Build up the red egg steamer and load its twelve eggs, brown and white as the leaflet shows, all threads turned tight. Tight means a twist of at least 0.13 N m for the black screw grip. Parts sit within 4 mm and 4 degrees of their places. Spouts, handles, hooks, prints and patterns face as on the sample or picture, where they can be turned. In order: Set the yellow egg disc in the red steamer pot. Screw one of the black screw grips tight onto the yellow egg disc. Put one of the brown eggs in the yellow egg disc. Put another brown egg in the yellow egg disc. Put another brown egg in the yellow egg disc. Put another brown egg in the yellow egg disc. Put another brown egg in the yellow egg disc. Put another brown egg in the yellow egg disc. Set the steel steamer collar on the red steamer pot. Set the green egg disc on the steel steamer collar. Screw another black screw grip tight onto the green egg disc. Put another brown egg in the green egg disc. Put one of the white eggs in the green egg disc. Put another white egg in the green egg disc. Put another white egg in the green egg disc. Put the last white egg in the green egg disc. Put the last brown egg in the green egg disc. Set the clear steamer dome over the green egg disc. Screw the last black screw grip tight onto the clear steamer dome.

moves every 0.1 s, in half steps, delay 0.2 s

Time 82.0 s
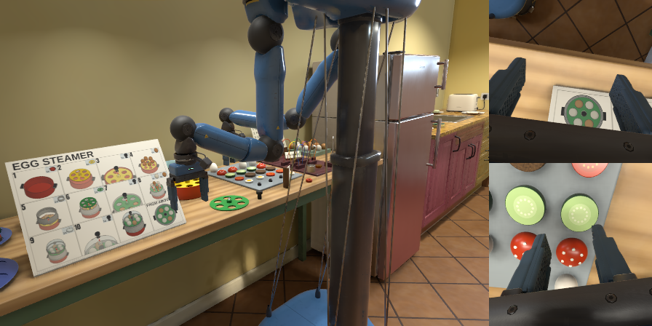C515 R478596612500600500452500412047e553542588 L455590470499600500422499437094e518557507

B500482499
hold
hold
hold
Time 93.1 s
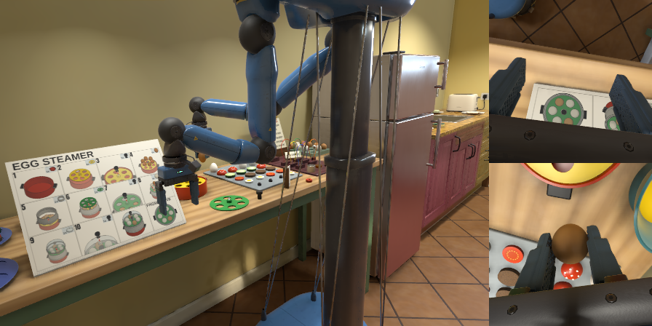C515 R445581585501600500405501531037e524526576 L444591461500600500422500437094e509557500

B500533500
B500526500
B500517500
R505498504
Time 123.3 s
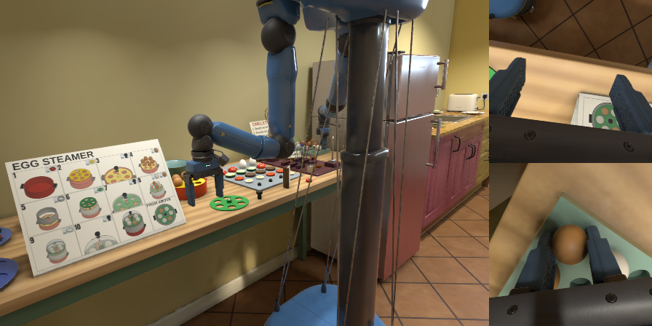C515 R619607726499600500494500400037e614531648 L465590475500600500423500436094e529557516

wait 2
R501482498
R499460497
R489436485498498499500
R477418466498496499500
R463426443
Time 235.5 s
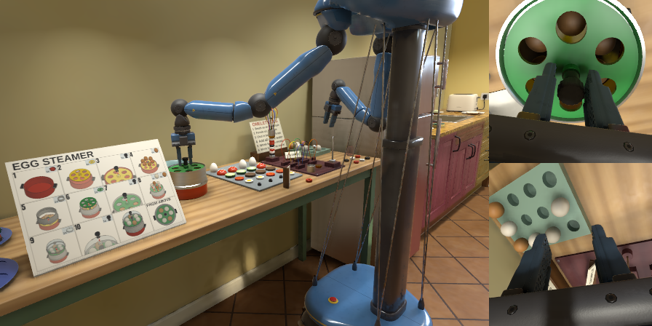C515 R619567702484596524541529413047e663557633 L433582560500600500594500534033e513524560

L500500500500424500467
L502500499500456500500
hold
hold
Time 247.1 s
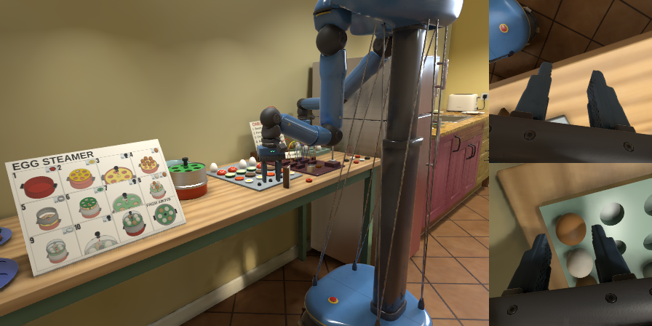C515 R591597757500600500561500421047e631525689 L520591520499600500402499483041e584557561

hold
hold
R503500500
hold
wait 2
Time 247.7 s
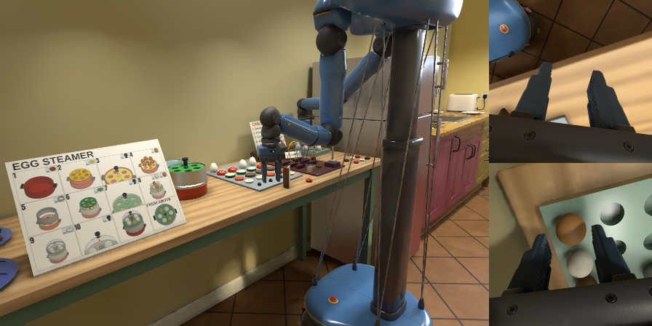C515 R591598757500600500561500421047e631526689 L519591520499600500402499483041e584557561

R499508498500506500500
R499520498500512500500
R499534498
R500540500500502500495
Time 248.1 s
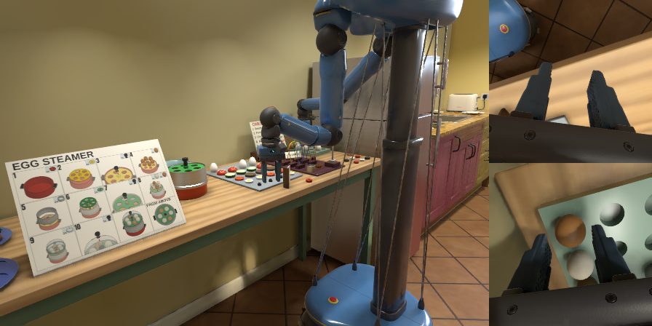C515 R591599757500600500559500419047e631525689 L519591520499600499402499483041e584557561

R500534500
R500522500
R500510500
hold
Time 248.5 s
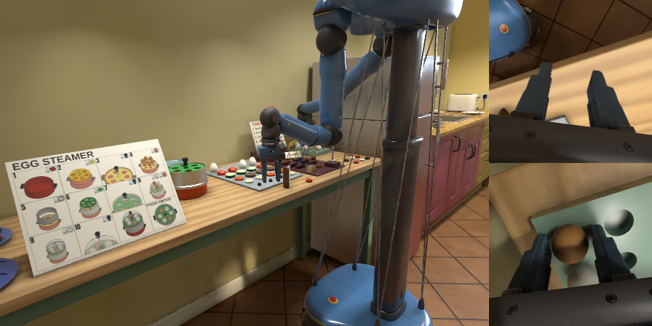C515 R591607757500600499557500418047e629522692 L519591520499600499402499483041e584557561

hold
R500498500500500500491
hold
R500500500
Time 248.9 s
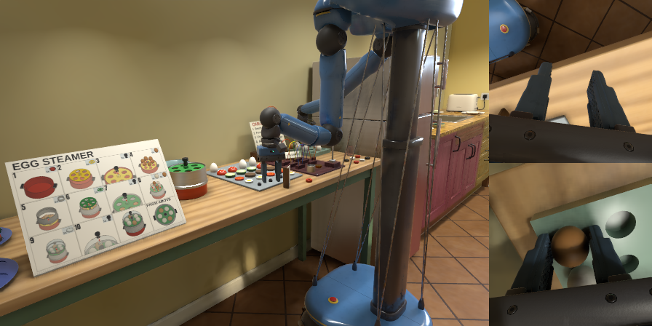C515 R591608757500600500557500418037e629521692 L519591520499600500402499483041e584557561

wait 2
R500482500
R500462497
R501442486500504500500
R502428472500506500500
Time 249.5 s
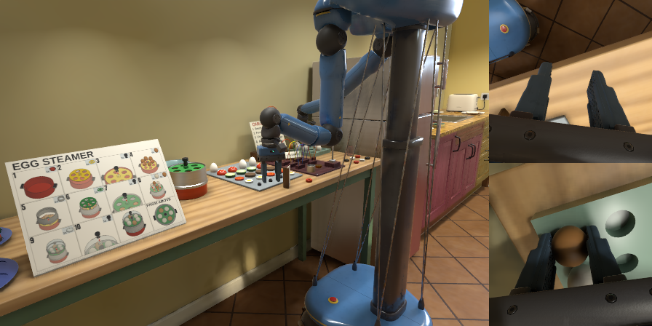C515 R591607757500600500557500418036e629522692 L519591520499600499402499483041e584557561

R504430446497506500500
R503440418497508500500
R503452400497508500500
R505462395497506500500
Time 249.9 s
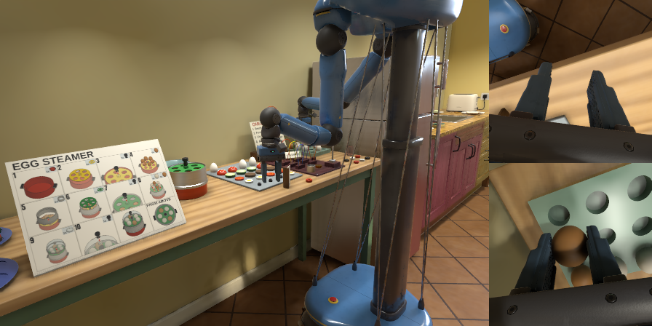C515 R591594753499600500554500416036e633533682 L519591520499600499402499483041e584557561

R504466394500506503500
R502466395505508506500
R496466398509508511500
R488466397512508516500
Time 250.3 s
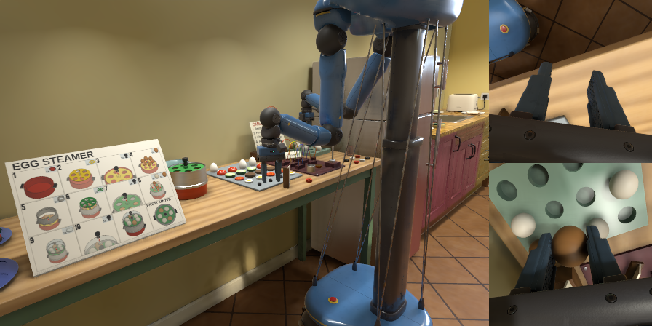C515 R592582728498600500549501413036e639545666 L519591520499600499402499483041e584557561

R481464398511506519500
R472462400509506519500
R463460402503506519500
R459460403501506520500
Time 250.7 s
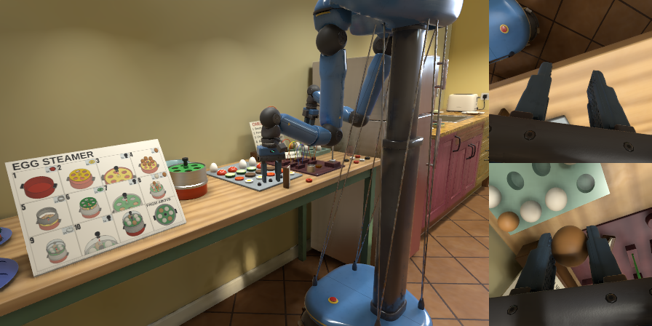C515 R590574705487599510543515411036e647553649 L519591520499600499402499483041e584557561

R455460404499506520500
R447458408496506520500
R438458413494504518500
R429458418492504515500
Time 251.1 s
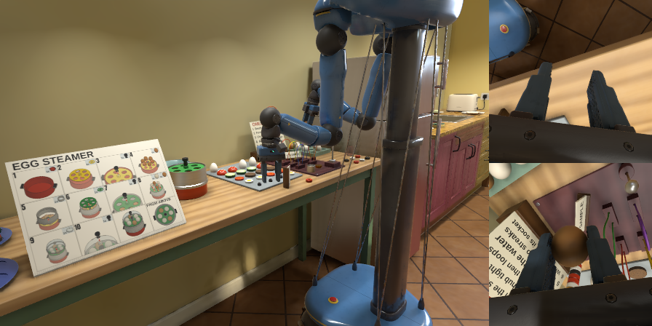C515 R582565684473595513536522409036e651555639 L519591520499600499402499483041e584557561

R422462425489504512500
R413470430487504509500
R407486438486506502500
R403502446486506493500
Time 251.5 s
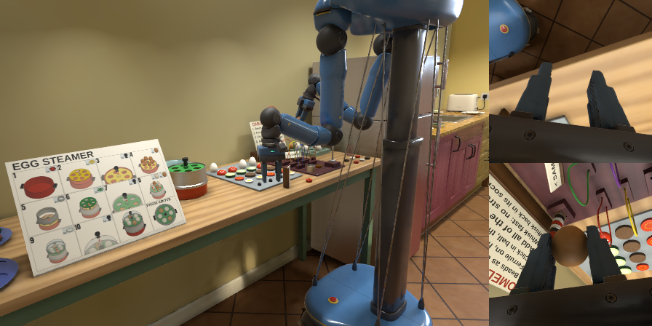C515 R567556666463593509530521407036e645554638 L520591520499600499402499483041e584557561

R401514453487506485500
R401522459489506478500
R405526463489506472500
R413524467491506468500
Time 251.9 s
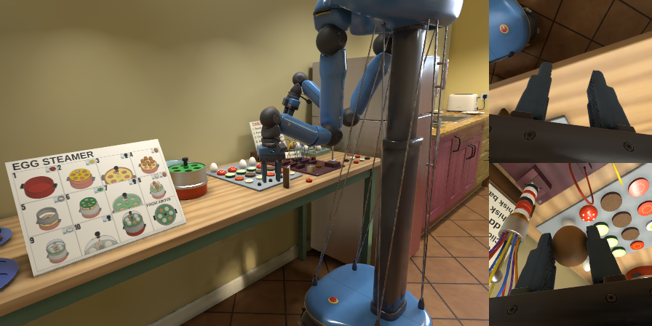C515 R546556654468595502526510404036e627548638 L519591520499600499402499483041e584557561

R417522468492504470500
R414522468494506481500
R416522467498506491500
R435518474499504498500
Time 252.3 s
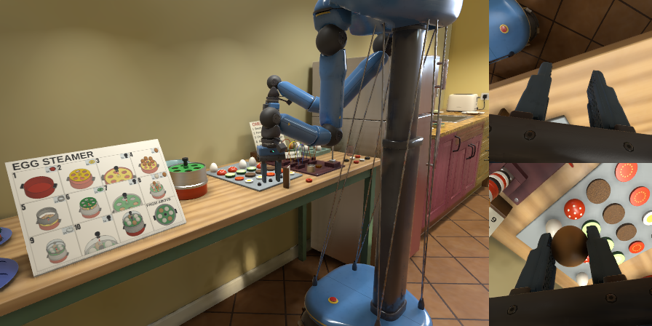C515 R527561646491600496523498403036e605534638 L519591520499600499402499483041e584557561

R460510484500504503500
R482504494
R496500498
hold
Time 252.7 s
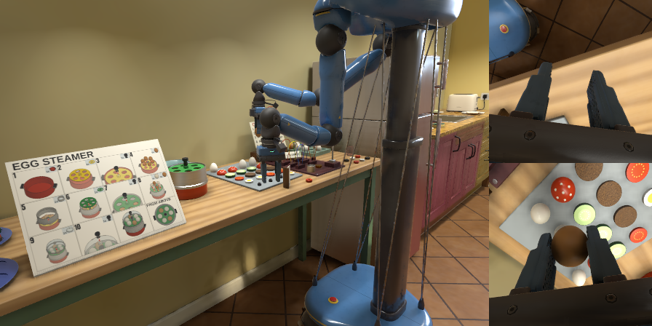C515 R513565640495600495519496402036e594522636 L519591520499600500402499483041e584557561

hold
hold
B500503500
B500508500
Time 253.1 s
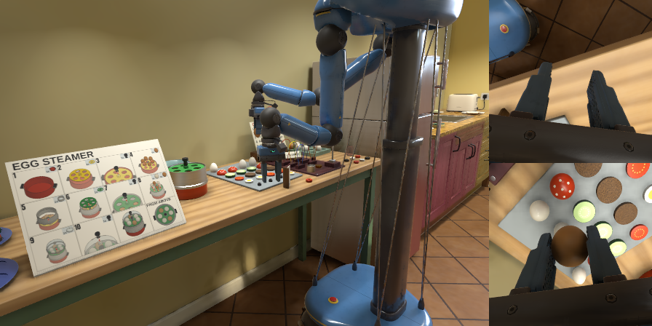C515 R512566640494600495519496402036e594522636 L519591520499600499402499483041e584557561

B500513500
L497502497502500499500 B500518500
B499522500
B499527500
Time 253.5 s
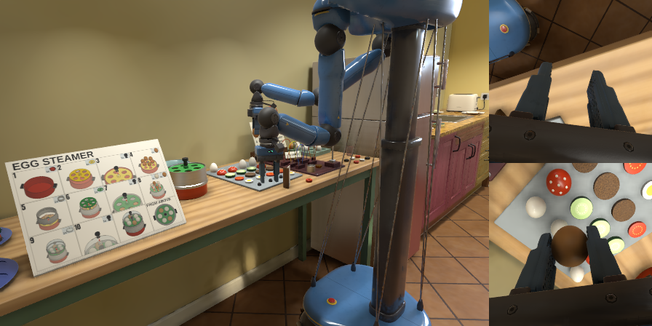C515 R509565638494600495519496402036e591522634 L517591517499600499402499483041e582557559

L499500498 B500531500
B500534500
B499537500
B499541500
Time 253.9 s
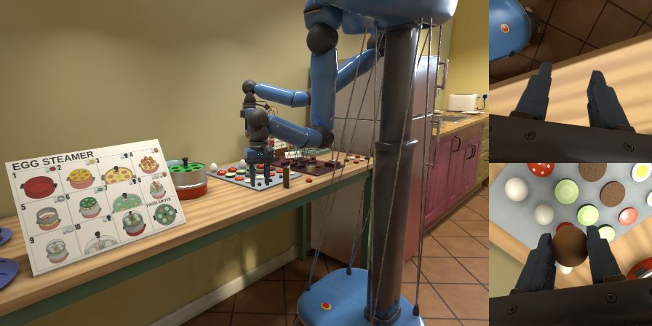C515 R500565629494600495519496402036e583522626 L507591509499600500402499483041e573557551

B499544500
B499546500
B499548500
B500550499
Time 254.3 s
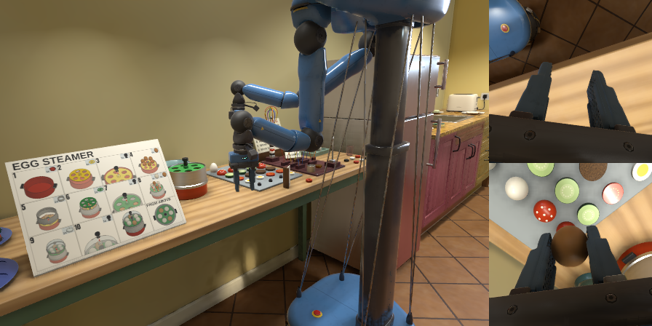C515 R487566619494600495519496402036e569522614 L495591498499600500402499483041e559557539

B500551499
B499551500
B499551500
B499551500
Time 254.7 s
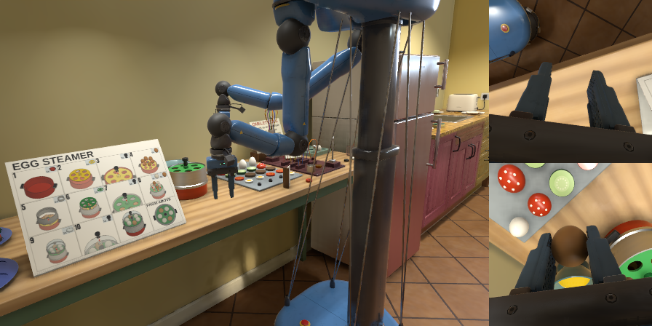C515 R471566604494600495519496402036e552522600 L478591484499600500401499483041e542557524

B499551500
B499550500
B499548500
B499545500
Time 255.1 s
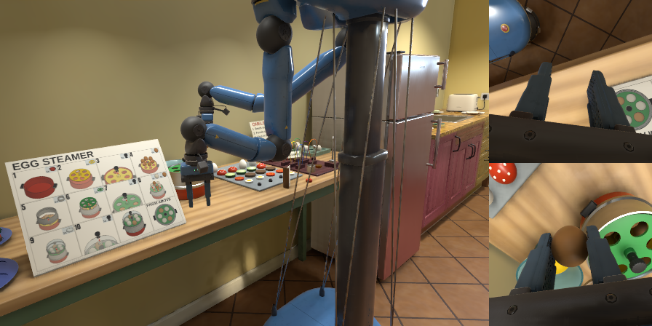C515 R453566589494600495519496402036e535522585 L460591468499600500401499483041e525557509

B499543500
B500540500
B500537500
B500533500
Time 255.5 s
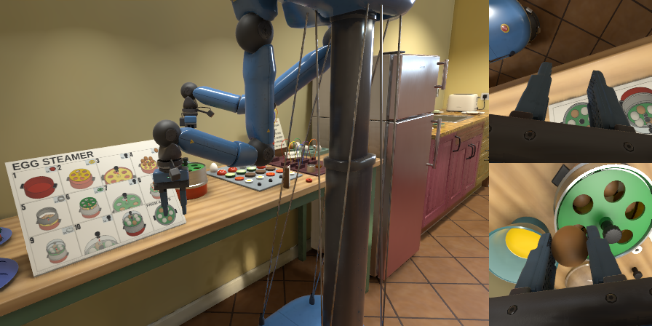C515 R437566575494600495519496402036e519522571 L445591455499600500401499483041e510557495

B499530500
B499526500
B499521500
B500516500
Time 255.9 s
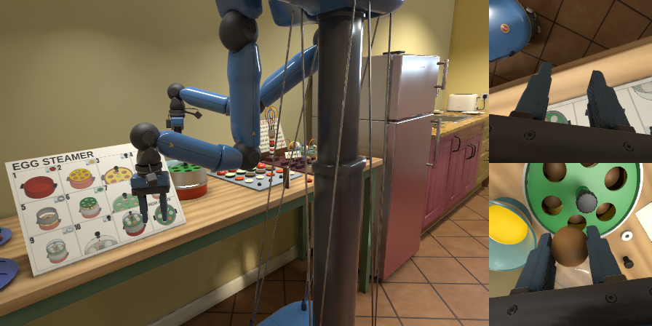C515 R425566564494600495519496402036e508522561 L432591444499600500401499483041e498557485

B500512500
B500507500
hold
hold
